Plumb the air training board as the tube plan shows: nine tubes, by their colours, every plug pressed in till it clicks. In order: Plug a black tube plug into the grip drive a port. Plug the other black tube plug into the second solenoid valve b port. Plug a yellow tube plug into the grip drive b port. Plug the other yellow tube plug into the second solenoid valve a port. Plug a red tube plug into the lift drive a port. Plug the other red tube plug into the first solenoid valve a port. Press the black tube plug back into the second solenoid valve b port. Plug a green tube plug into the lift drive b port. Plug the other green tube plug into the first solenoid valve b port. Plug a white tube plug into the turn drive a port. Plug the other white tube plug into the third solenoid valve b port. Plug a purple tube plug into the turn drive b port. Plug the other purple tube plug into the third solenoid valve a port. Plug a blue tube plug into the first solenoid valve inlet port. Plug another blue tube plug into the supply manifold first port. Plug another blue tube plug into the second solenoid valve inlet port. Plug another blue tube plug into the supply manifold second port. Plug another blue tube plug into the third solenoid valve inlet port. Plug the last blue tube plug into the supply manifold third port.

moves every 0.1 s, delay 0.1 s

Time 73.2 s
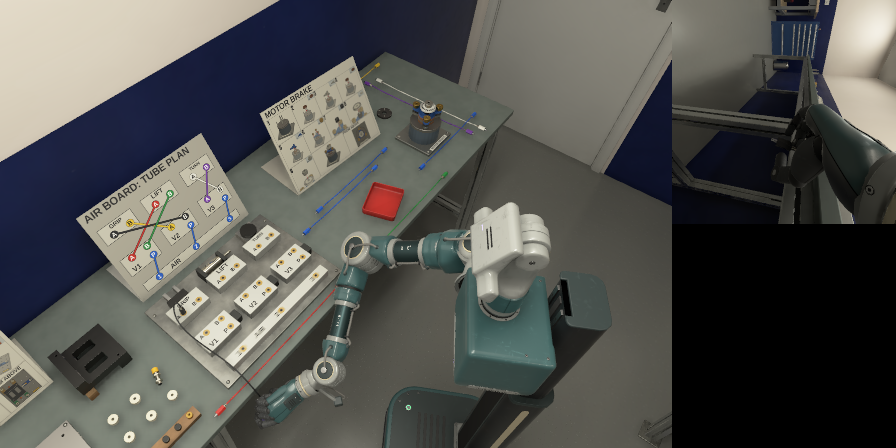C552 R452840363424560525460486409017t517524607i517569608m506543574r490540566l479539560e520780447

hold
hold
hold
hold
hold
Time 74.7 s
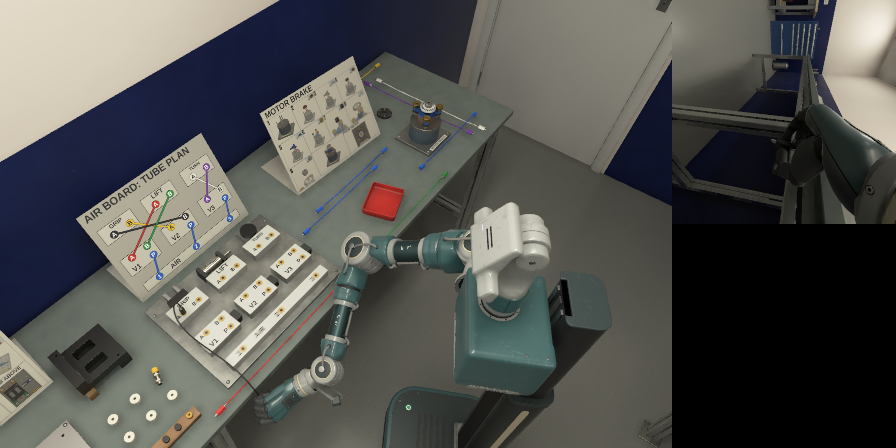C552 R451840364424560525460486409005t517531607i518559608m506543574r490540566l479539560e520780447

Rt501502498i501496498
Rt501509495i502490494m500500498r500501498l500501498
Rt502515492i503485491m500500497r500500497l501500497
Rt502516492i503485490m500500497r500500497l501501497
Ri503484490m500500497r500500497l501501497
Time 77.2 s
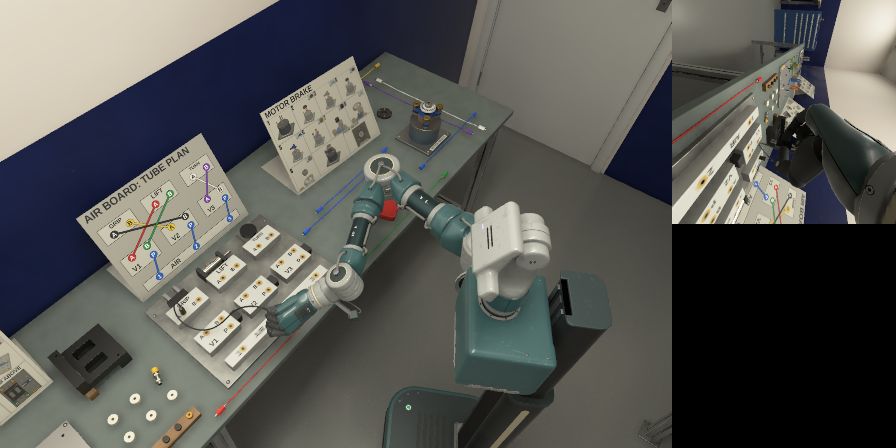C552 R460783401426558534456496410001t517535606i518556609m506545563r490543556l478542551e535743483

R482496551502501500500
R482496550
R481497550
R482500550501500500500e520488510
R485511542502500500500
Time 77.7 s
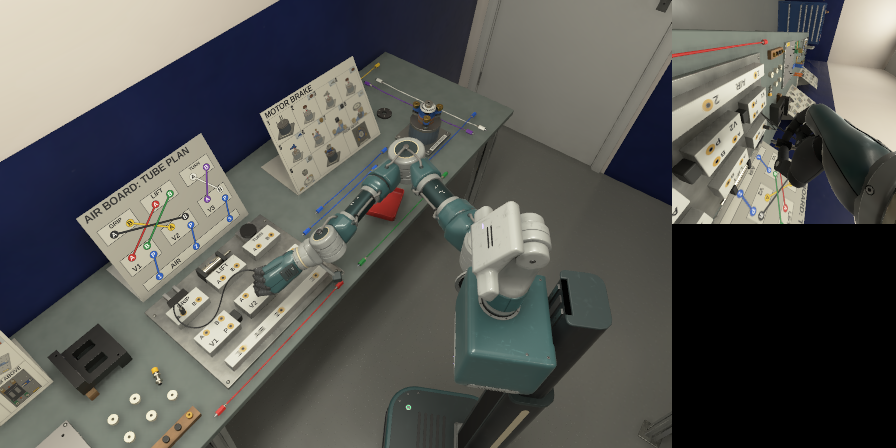C552 R450781428426558536455498410001t517535606i518556609m506545563r490543556l478542551e550738492

R490528528
R496539513
R499536504
R501523500500501500500
R501510499
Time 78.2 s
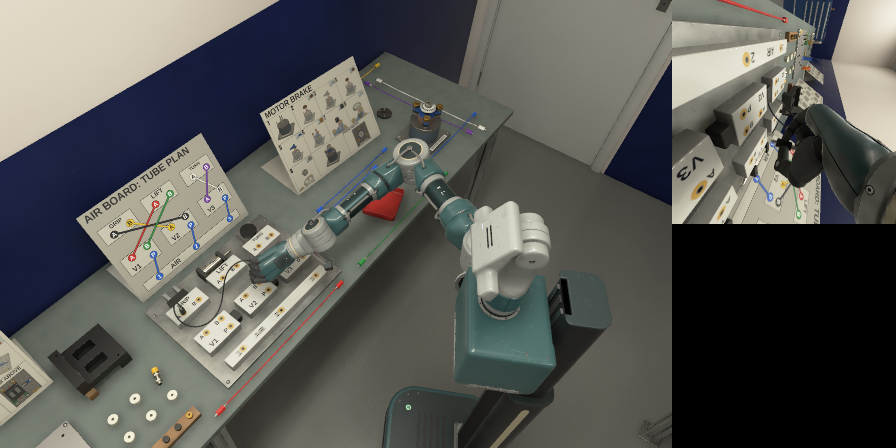C552 R445795441426557536455500410001t517535606i518556609m506545563r490543556l478542551e553742493

R501502498
hold
hold
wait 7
R500502499498500500500
R499506498496499499500
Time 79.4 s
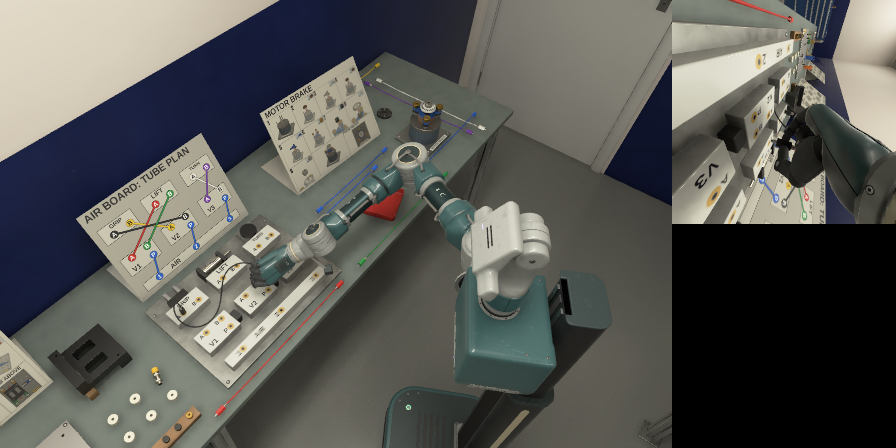C552 R445797441427557537455499411001t517535606i518556609m506545563r490543556l478542551e553744493

R498509498495499499500
R498509499495500500500
R498509499496500500500
R499509499497500500500
R500507499
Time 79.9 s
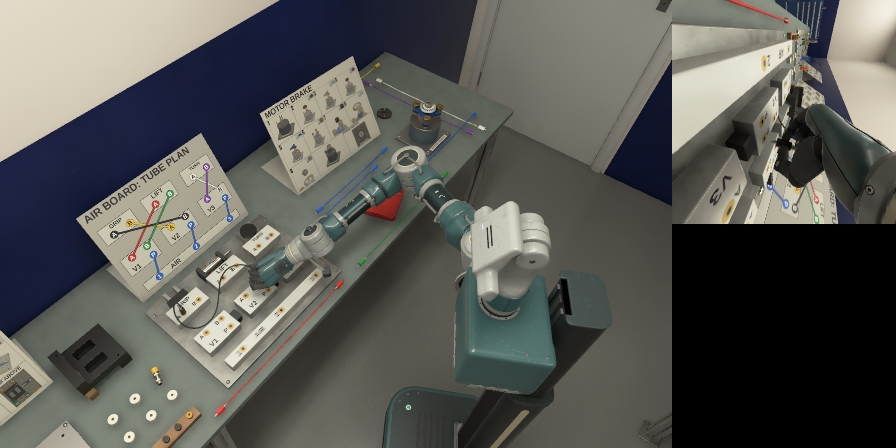C552 R444802441427561531455493411001t517535606i518556609m506545563r490543556l478542551e553747493

R501506499
R501504499
R501504499
R502502498
R504502497
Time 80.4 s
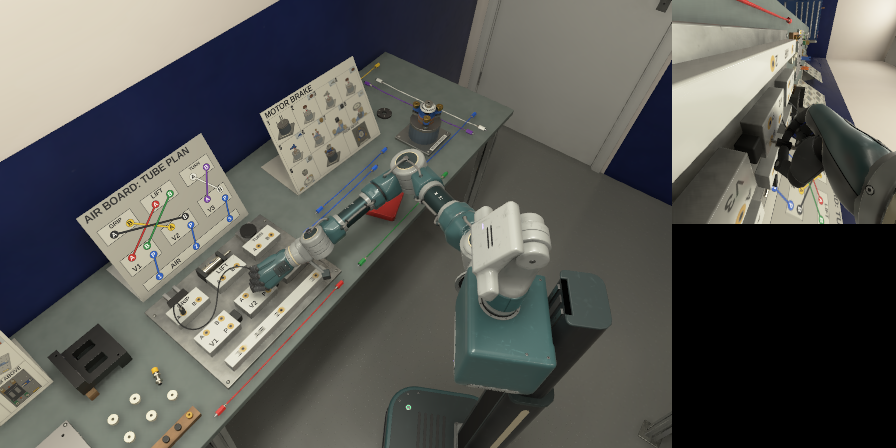C552 R444805441427561531455492411001t517535606i518556609m506545563r490543556l478542551e553750492

R506501497
R506501497
R505502497
R504503497
hold
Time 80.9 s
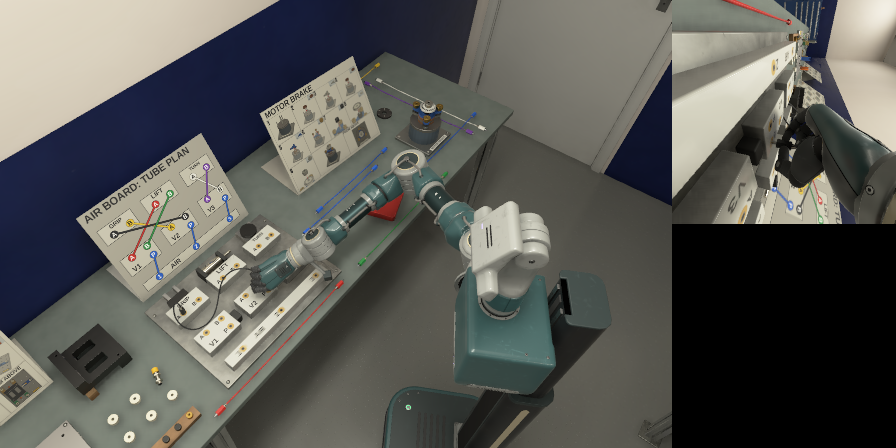C552 R445805440427561531455491411001t516535606i518557609m506545563r490543556l478542551e554750493

hold
R503503498
hold
Rt504517490i504482488
R504503499497500501500t504518489i504481487
R505503499495500502500i504481486
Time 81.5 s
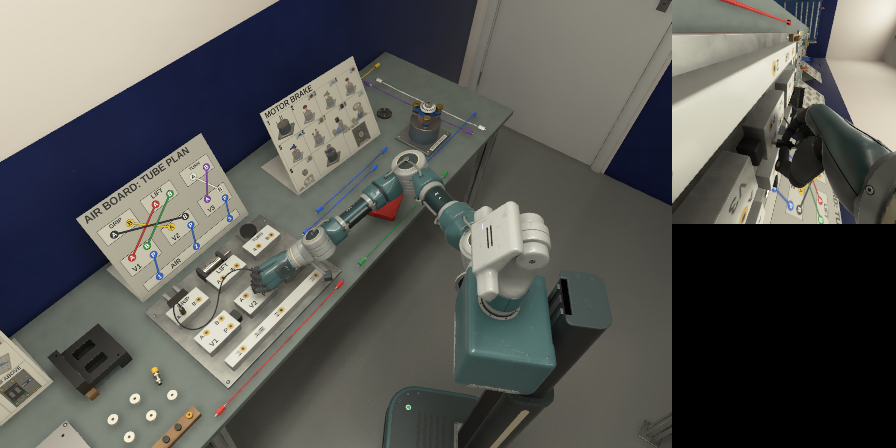C552 R445805440427561531455491411001t516535606i518557609m506545563r490543556l478542551e554751492

R505504499495500501500
R504506499t504519489i505479485
R503508499499500500500
R503509499499500500500
R503510499499500500500
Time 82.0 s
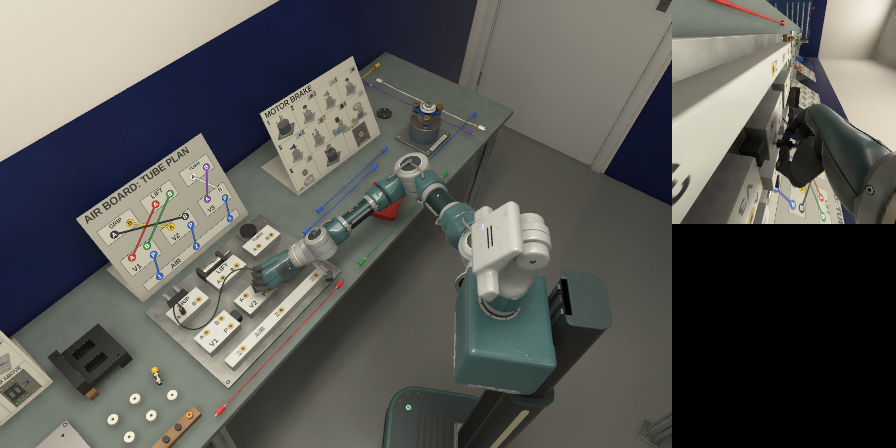C552 R445806440425560527456485412001t515535606i518557610m506545563r490543556l478542551e556754493

R503511499499500500500
R503512499
R503513499
hold
hold
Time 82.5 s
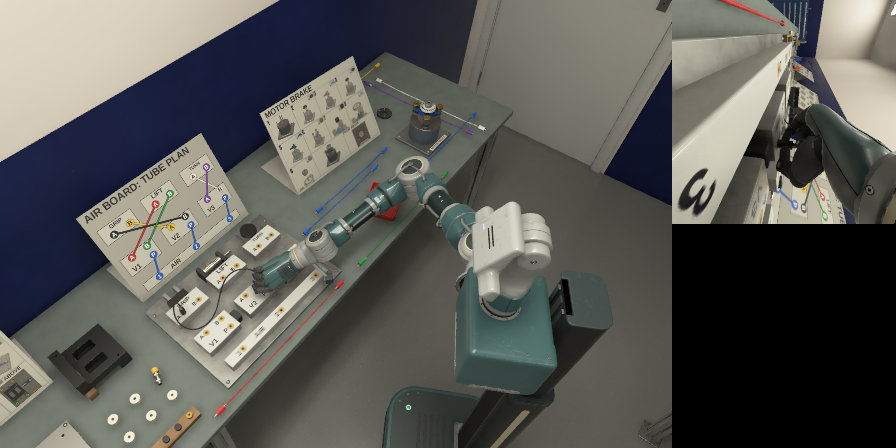C552 R445807440424560526456483412001t515535605i518557610m506545563r490543556l478542551e557757492

R503506499
R503503499
hold
hold
R503503499
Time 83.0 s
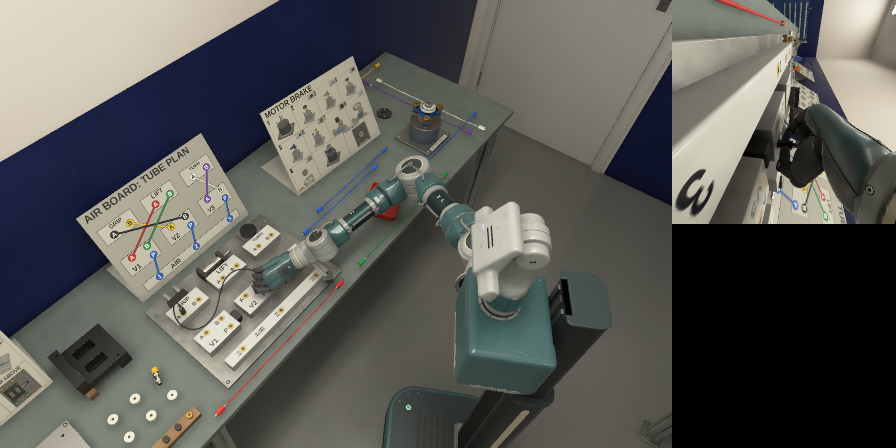C552 R445807440425560526456483412001t515535605i518557610m506545563r490543556l478542551e557756493

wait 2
R502501499t505517491i504482487m500500501r499500501
R501499498t504507497i502493493m500499505r500498504l500500502
Rt503496500i500507497m500501507r500498507l501498504
Rt501491501i498512498m500499509r500498508l501497507
R501499498t501491500i498512499m500499507r500499507
Rt500492501i499507500r500499505l500499504
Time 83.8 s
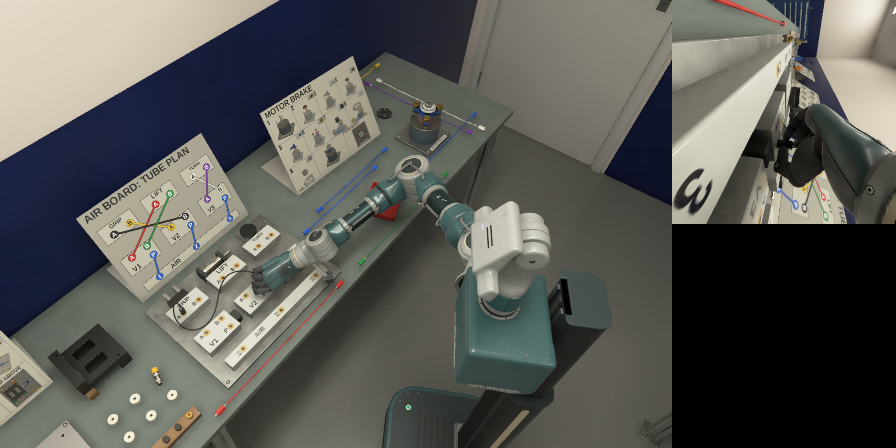C552 R446807440425561527456483412007t517531606i518563607m506545570r490541562l479540556e557756493

Rt500497500i500501500r500500504
R503498499
R513493495
R524484491
R526465490r500500499
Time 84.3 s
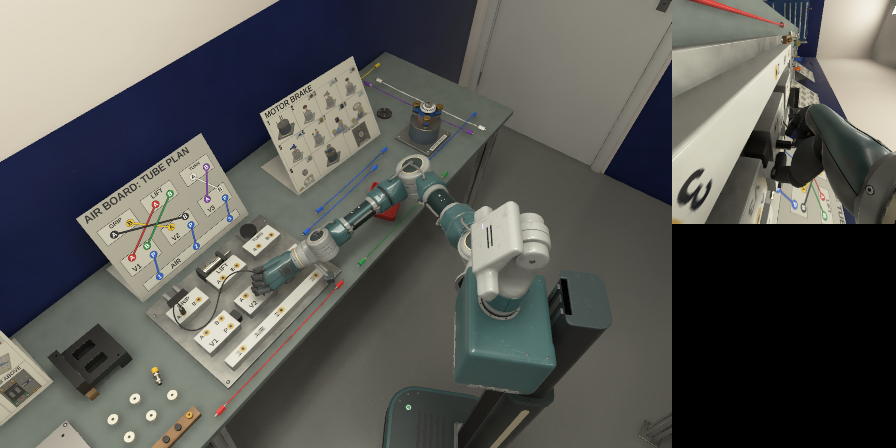C552 R447806439425560526456483412016t517525606i517569607m506544574r490540568l479539560e558755493

R521446492r500500498
R515434494
R512430495499501500500e510463506
R511429497497504500500
R513432501493508501500
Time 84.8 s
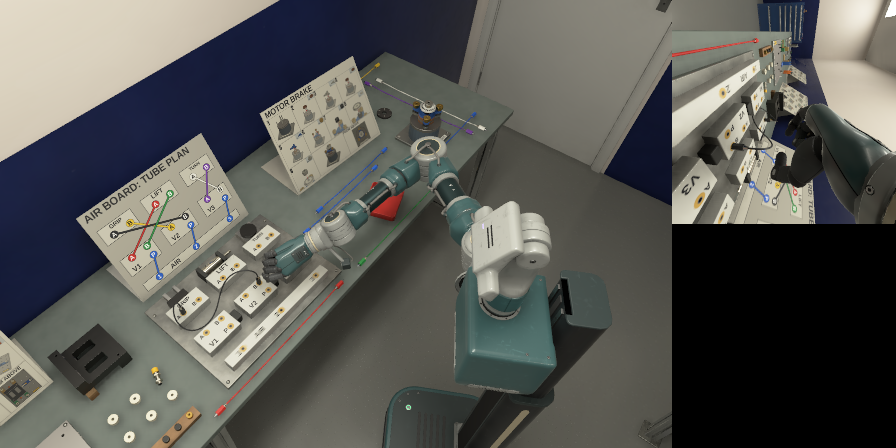C552 R457779436425560527455483412016t517525606i517569607m506544574r490540567l479539560e565741498

R514443508488515501500
R514457513483522501500
R511472517480526501500
R510483518479526502500
R509489518480526502500
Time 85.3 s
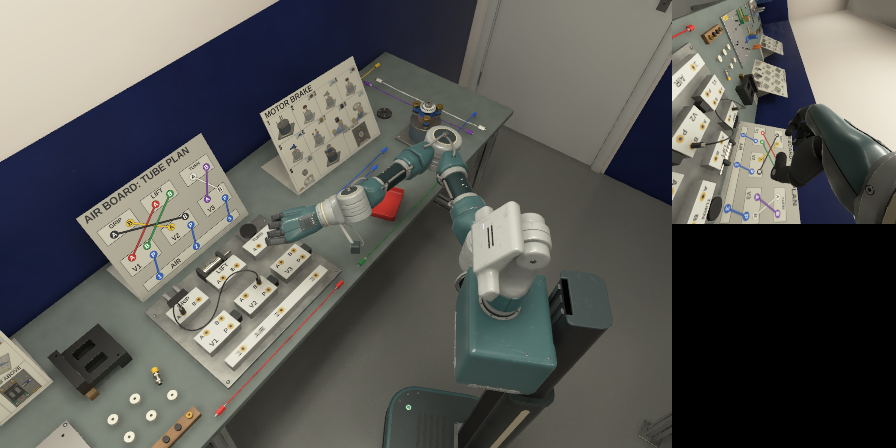C552 R464753442433567533432464435016t517525606i517569607m506544574r490540567l479539560e571735499

R510490518480527501500
R509489518480527501500e498495499
R509489519480526502500
R510489519480526502500
R510490519480526501500
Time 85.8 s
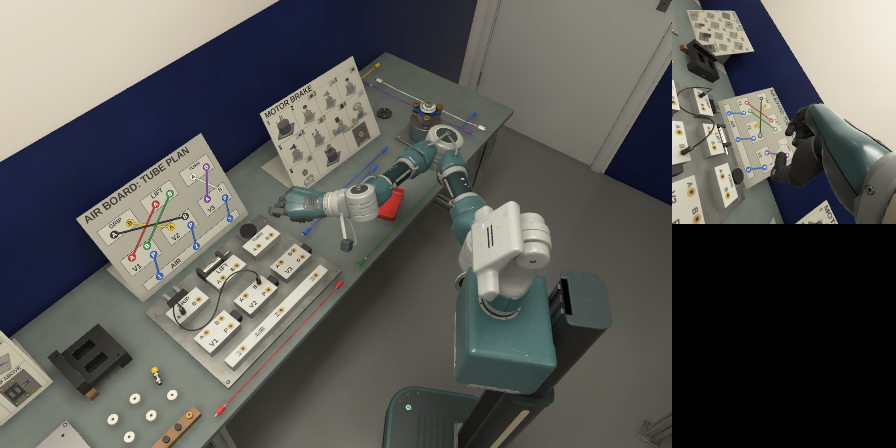C552 R469748452447578534416448489016t517525606i517569607m506544574r490540567l479539560e571734499

R509490519480527501500
R509490519480527501500
R510490519479526501500
R510489519479526501500
R510489520480526501500
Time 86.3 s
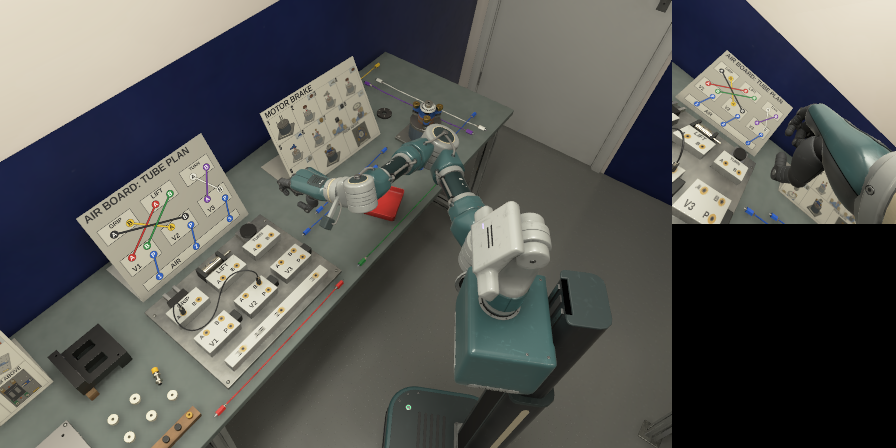C552 R474744463460588525426453547016t517525606i517569607m506544574r490540567l479539560e568733498

R510490520480526500500
R511491520480526500500e496492498
R511490520480526501500e498493499
R511490519481526501500
R510492518482524501500
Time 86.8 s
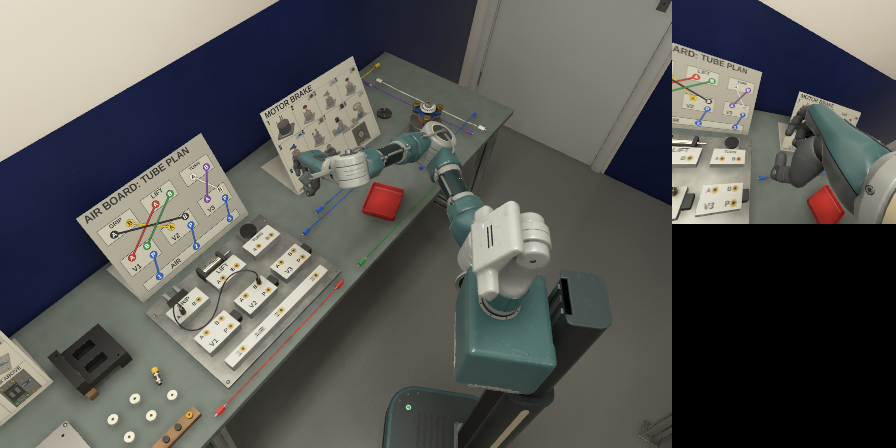C552 R480739473466594508459478589016t517525606i517569607m506544574r490540567l479539560e565730497

R508493514486519500500
R506494510489513500500
R503496504494507500500
R502498501
hold
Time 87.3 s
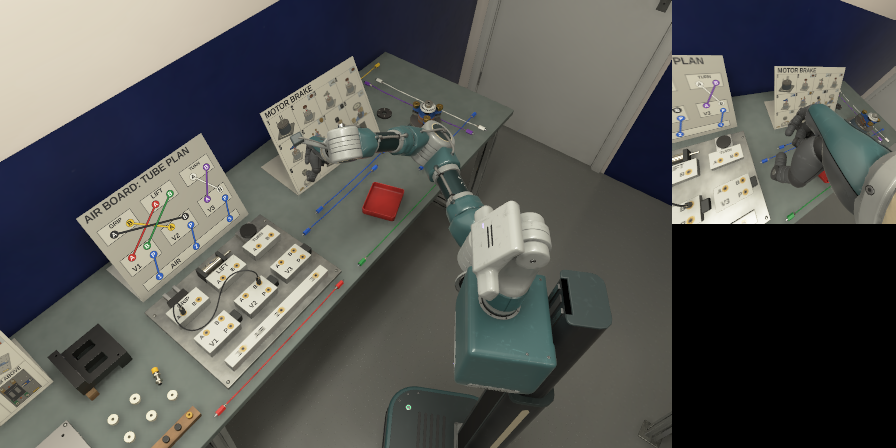C552 R483736480466594496488500599016t517525606i517569607m506544574r490540567l479539560e564729497

hold
B499499500
B498498500
B497495501
B495493502
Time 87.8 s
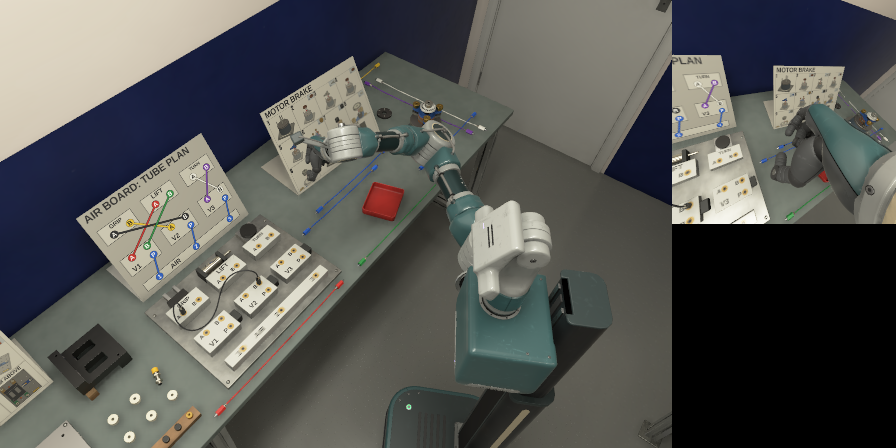C552 R483736480466594496488500599016t517525606i517569607m506544574r490540567l479539560e564729497

R501500499 B493490502
B491488502
B489485502
B487483503
B485480504
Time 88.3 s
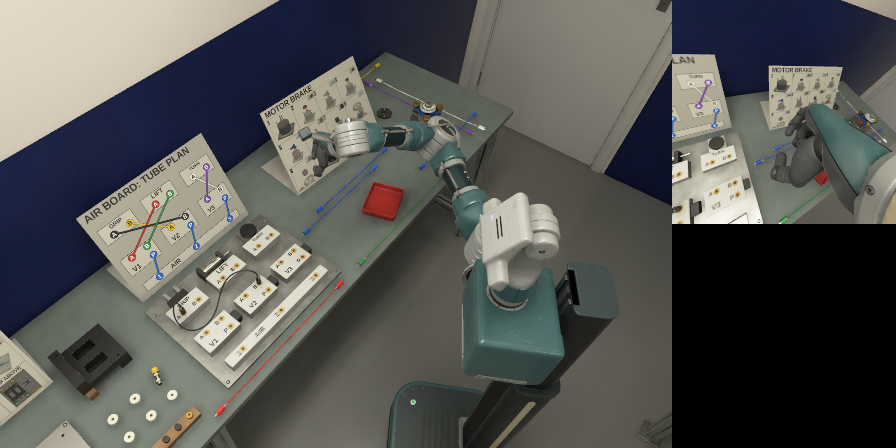C552 R488736485466594496488500599016t517525606i517569607m506544574r490540567l479539560e568729502

B484478505
B482476505
B481474505
B479472505
B478469506
